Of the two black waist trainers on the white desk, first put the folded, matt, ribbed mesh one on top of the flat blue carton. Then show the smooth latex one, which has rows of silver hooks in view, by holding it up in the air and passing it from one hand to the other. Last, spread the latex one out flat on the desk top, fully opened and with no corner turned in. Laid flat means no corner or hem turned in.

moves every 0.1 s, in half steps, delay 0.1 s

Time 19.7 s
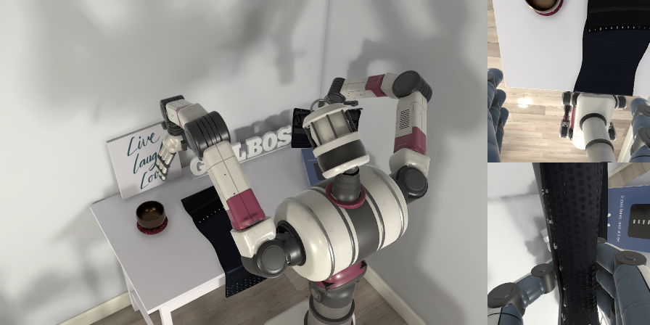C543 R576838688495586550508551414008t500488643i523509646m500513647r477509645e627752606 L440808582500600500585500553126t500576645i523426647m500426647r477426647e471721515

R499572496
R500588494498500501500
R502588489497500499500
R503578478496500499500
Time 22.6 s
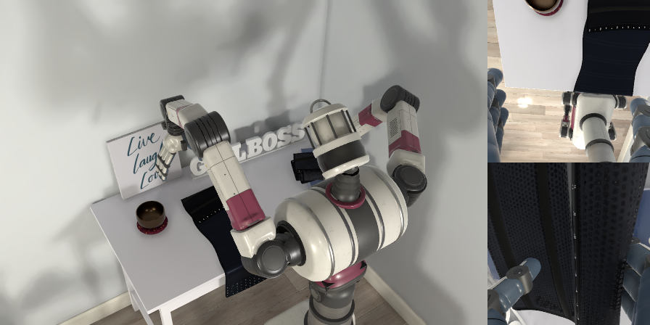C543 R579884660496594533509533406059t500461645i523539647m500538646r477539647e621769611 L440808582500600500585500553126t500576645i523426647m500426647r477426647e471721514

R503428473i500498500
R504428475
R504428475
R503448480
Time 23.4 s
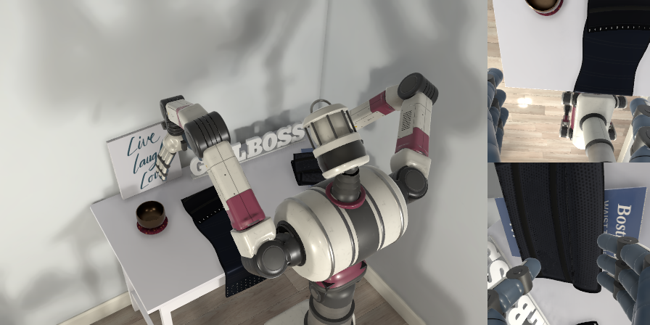C543 R580864653497594533509533406059t500461645i523538647m500538646r477538647e631753605 L440808582500600500585500553126t500576645i523426647m500426647r477426647e471721514

R497500492503494501500
R489504481507480502500
R481506471510470503500
R479508465512464504500
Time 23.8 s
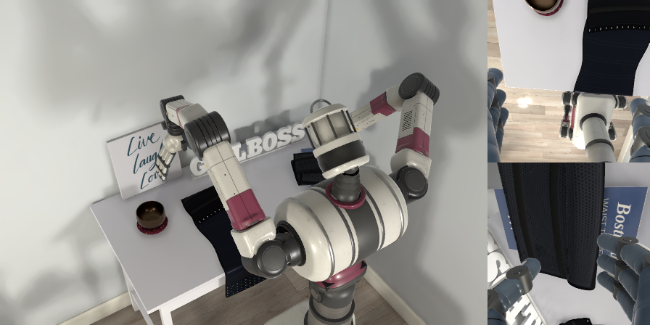C543 R578864650493593535518536408059t500461645i523538647m500538646r477538647e632753605 L440808582500600500585500553126t500576645i523426647m500426647r477426647e471721514

R478508463513464506500
R478508463513464506500
R479508465512464504500
R479508465512464504500
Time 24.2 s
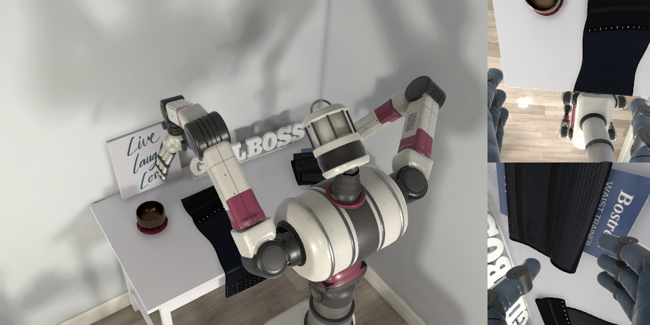C543 R573866642479589540540545420059t500461645i523538647m500538646r477538647e637756604 L440808582500600500585500553126t500576645i523426647m500426647r477426647e471721514

R479508465512464504500
R479508465512464504500
R480508467513464506500
R480508467513464506500
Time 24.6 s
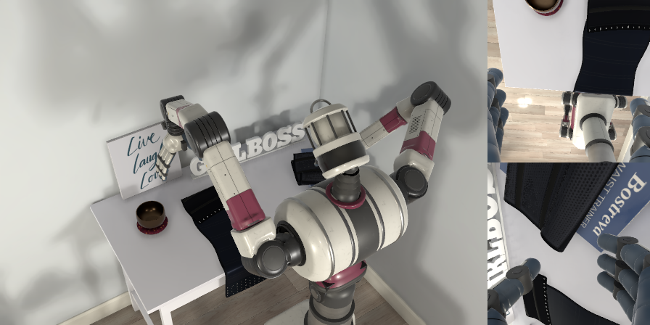C543 R568867635466585541557553438059t500461645i523538647m500538646r477538647e643761604 L440808582500600500585500553126t500576645i523426647m500426647r477426647e471721514

R479508465510464505500
R479508465512464504500
R480508467513464506500
R482510468513464506500
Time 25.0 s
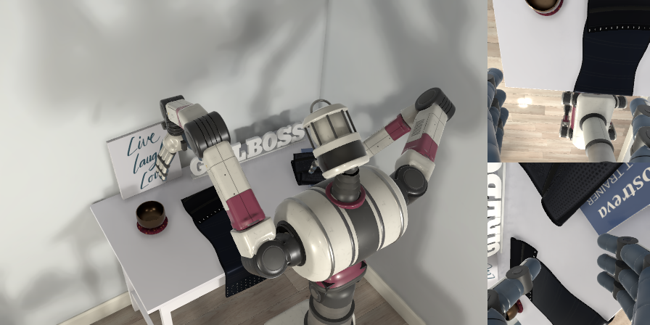C543 R563869627453580538569560460059t500461645i523538647m500538646r477538647e647766603 L440808582501600500585500553126t500576645i523426647m500426647r477426647e471721514

R481510466512464504500
R481510466512464504500
R486510467510464505500
R488512468511464507500
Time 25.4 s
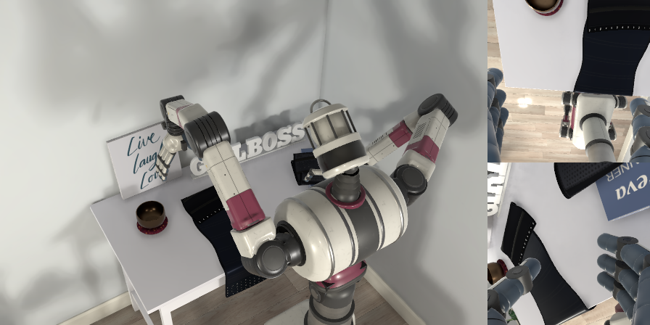C543 R559871620441575530575565485059t500461645i523538647m500538646r477538647e650771602 L440808582500600500585500553126t500576645i523426647m500426647r477426647e471721514

R488512468513464506500
R492514467512464504500
R493516462514464503500t500502500i500499500m500499500r500499500
R493524451516466503500t500505500i500497500m500497500r500497500
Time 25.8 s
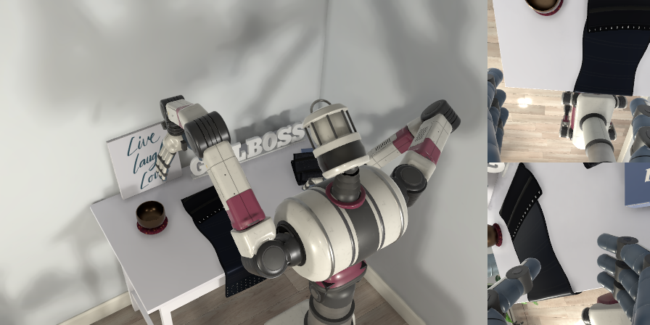C543 R557874613432570520573567512059t500461645i523538647m500538646r477538647e653776601 L440808582500600500585500553126t500576645i523426647m500426647r477426647e471721514

R496530442519468500500t500502500i500499500m500499500r500499500
R502534435521468499500t500508499i500496500m500496500r500496500
R509538431521468499500t500501500i500499500m500499500r500499500
R515542431521468499500t500505500i500497500m500497500r500497500
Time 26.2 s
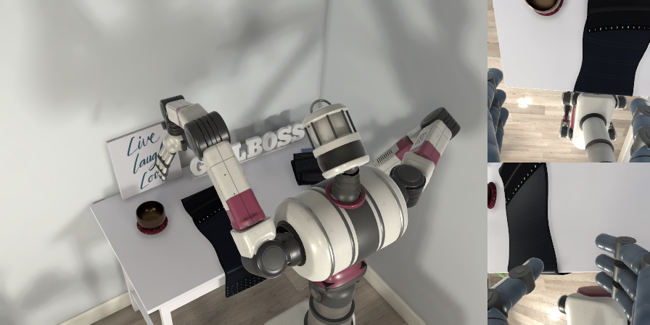C543 R557880600428568513567563539052t500465644i523535647m500535646r477536647e655784600 L440808582500600500585500553126t500576645i523426647m500426647r477426647e471721514

R520544431521470499500t500500501i500499500m500499500r500499500
R522544432521470499500t500499500m500498500r500498500
R520544433523468498500t500501500m500499500r500499500
R517546436522468496500t500505500i500498500m500498500r500498500
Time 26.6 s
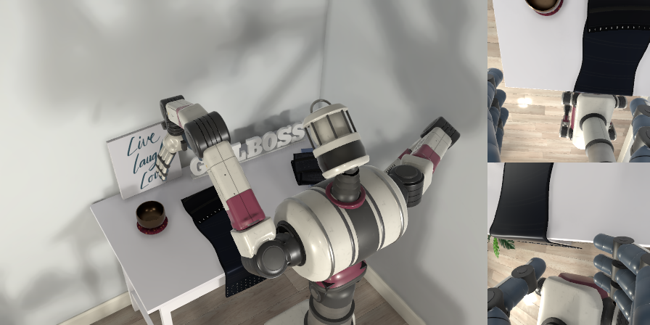C543 R561890585426567507556554563050t500466645i523534647m500534647r477534647e656792598 L440808582500600500585500553126t500576645i523426647m500426647r477426647e471721514

R514548444521470499500t500501500i500499500m500499500r500499500
R505550460523472500500t500507498i500496499m500496499r500496499
R498548471525476504500t500501500i500499500m500499500r500499500e465542509
R492546484529480509500t500505500i500497500m500498500r500498500
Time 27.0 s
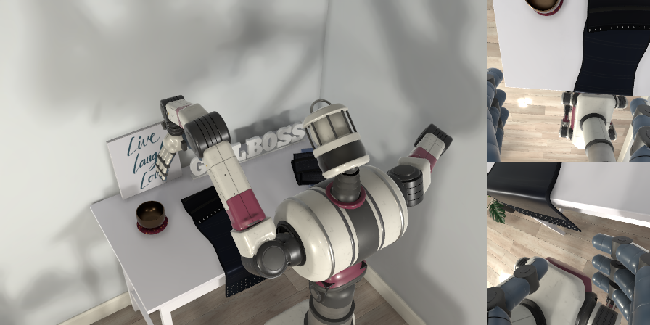C543 R563900574426567503540541582043t500470644i523532646m500531646r477532646e652800599 L440808582500600500585500553126t500576645i523426647m500426647r477426647e471721514

R488544491530484512500t500499500i500500501m500500501r500500501
R485544499531486514500t500504500i500497500m500497500r500497500
R482544504533486514500t500499500i500499500m500500501r500499500
R479546508533484514500t500503500i500498500m500498500r500498500
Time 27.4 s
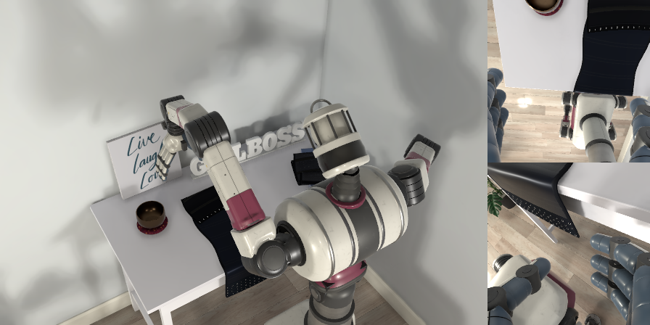C543 R560909573419558507526525593040t500472644i523530647m500530647r477530647e645811599 L440808582500600500585500553126t500576645i523426647m500426647r477426647e471721515

R477546508533484514500t500499501
R476546509531486514500t500503500i500498500m500497500r500498500
R477546508531486516500t500500501i500499500m500499500r500499500
R478546510533486514500t500504499i500497499m500497499r500497499
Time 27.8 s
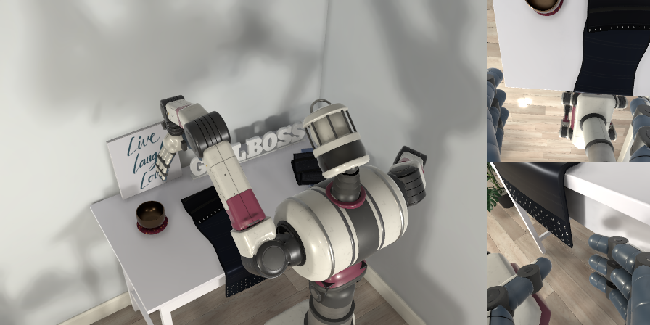C543 R555919575412546510513504599038t500473645i523529647m500529647r477529647e636822597 L440808582500600500585500553126t500576645i523426647m500426647r477426647e471721515

R478546510533486514500t500500501i500499500m500499500r500499500
R476548511533486514500t500499500i500497500m500497500r500497500
R479540508528488511500m500498500
R489520504
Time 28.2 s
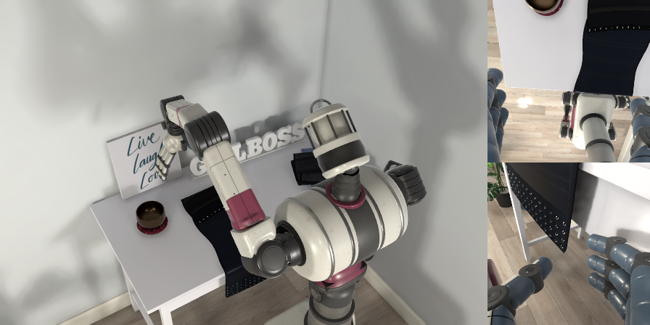C543 R550928577407535509504484599035t500474645i523527646m500527647r477527647e626834592 L440808582500600500585500553126t500576645i523426647m500426647r477426647e471721515

R498506501
R502500499500500500500
hold
hold
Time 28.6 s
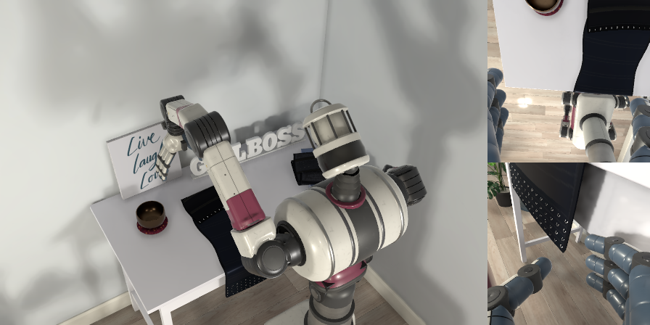C543 R549930577406532508501478597035t500473645i523525647m500526646r477526647e623837590 L440808582500600500585500553126t500576645i523426647m500426647r477426647e471721514

R479506506e494506494
R457512511500502500500
R448512508
R448510504
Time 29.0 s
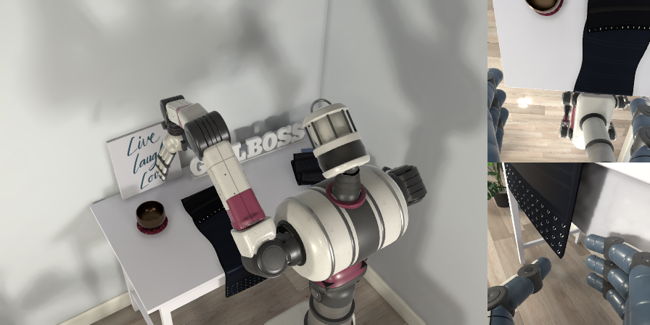C543 R543932578406531509502478597035t500473645i523525647m500526646r477525647e621838589 L440808582500600500585500553126t500576645i523426647m500426647r477426647e471721515

R451506494
R456504484
R460502478
R461500476
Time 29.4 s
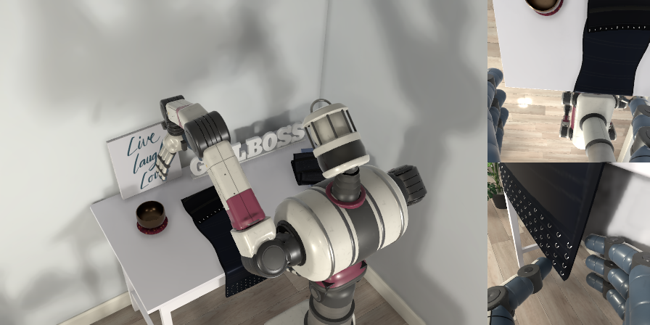C543 R533933576406532509502478597035t500473645i523525647m500526646r477525647e614841588 L440808582500600500585500553126t500576645i523426647m500426647r477426647e471721515

R461500476
R460500476
R460500476e483510489
R464500477e485510488
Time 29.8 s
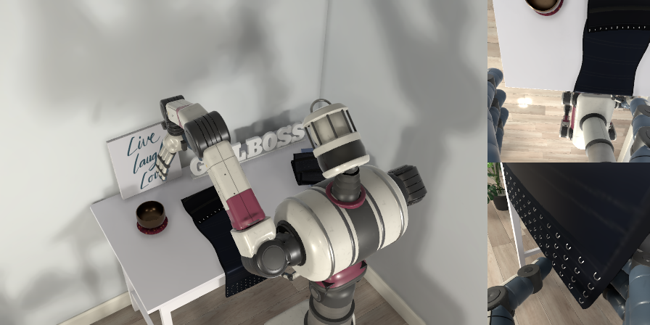C543 R524933571406532509502478597035t500473645i523525647m500526646r477525647e609843586 L440808582500600500585500553126t500576645i523426647m500426647r477426647e471721515

R477500485e491506493
hold
hold
Rt500504500i500496500m500496500r500496500
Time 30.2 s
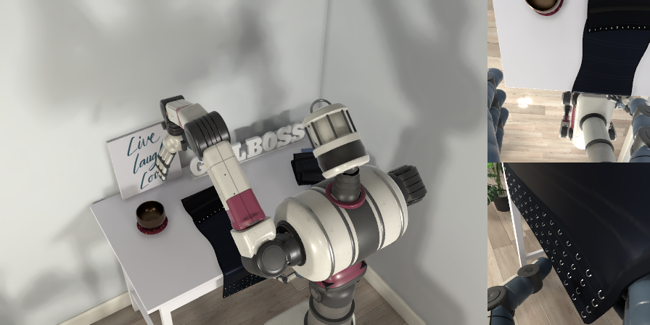C543 R520933568406532509502478597035t500473645i523525647m500526646r477525647e607845584 L440808582500600500585500553126t500576645i523426647m500426647r477426647e471721515

Rt500505500i500495500m500495500r500495500
Rt500505500i500495500r500495500
Rt500505500i500495500m500495500r500495500
Rt500505500i500495500m500495500r500495500
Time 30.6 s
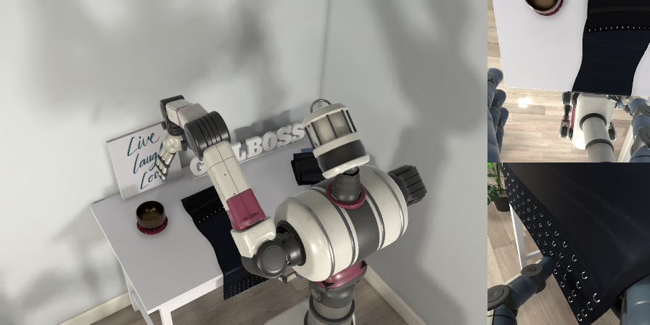C543 R521933568406532509502478597026t500477645i523521647m500521646r477521647e607845584 L440808582500600500585500553126t500576645i523426647m500426647r477426647e471721515

Rt500505500i500495500m500495500r500495500
Rt500505500i500495500m500495500r500495500
Rt500505500i500495500m500495500r500495500
Rt500505500i500495500m500495500r500495500
